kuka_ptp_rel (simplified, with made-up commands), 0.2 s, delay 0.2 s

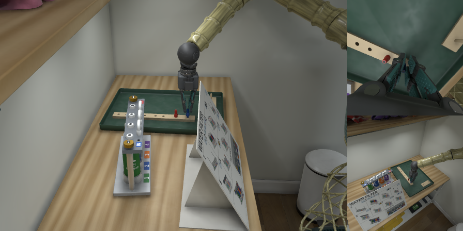R joints 123 47 39 106 -74 -60 133, 726 -311 860, 0 1 -100, -100 -3 0, 10. Torso joints 597. Base. Camera 815 1047 1557, -2 -88 -48, -100 2 0

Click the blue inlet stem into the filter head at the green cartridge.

PTP_REL {A1 1.67, A2 -0.36, A3 1.71, A4 -0.41, A5 1.84, A6 -2.77, A7 -0.17}
GRIP(0.2)
